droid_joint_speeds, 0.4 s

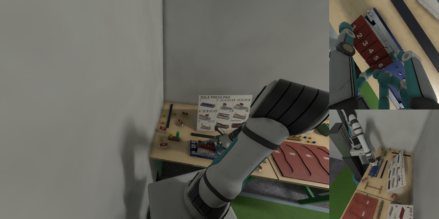R joints 60 19 129 23 49 35, 297 -259 859, 14 35 -93, -36 -85 -37, 80, tips 0 -107 138, 33 -10 147, -9 -13 117, 13 -18 90, -34 -9 147. Torso joints 623. Base. Camera 21 166 1574, 70 -16 -69, -23 -97 0

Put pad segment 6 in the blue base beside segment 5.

[0.00, 0.05, 0.00, 0.02, -0.05, -0.03, 0.49, 0.000, 0.000, 0.000, 0.000, 0.000, 0.000, 0.000, 0.000, 0.000, 0.000, 0.000, 0.000, 0.000, 0.000, 0.000, 0.000, 0.000, 0.000, 0.000]
